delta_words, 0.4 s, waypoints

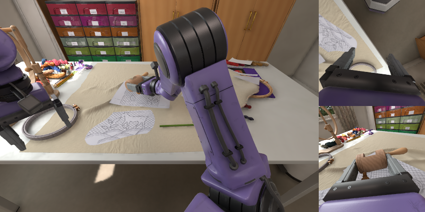R -109 354 605, -73 24 64, 66 0 75, 80. L -296 290 245, 0 100 0, -71 0 -71, 94. Camera 1189, 0 64 77, 100 0 0

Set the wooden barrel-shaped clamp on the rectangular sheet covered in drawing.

R right 24 down 38 near 1 cw 1 close 10 L right 0 tipaway 0
